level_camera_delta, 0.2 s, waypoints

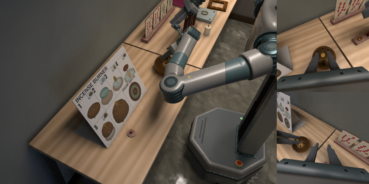R 231 858 1341, -65 74 -14, -10 9 99, 39. L 186 951 1152, -37 84 39, 72 0 69, 35. Camera 1867, 2 74 67, 100 -3 0

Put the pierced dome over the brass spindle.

R500500500 L500492500
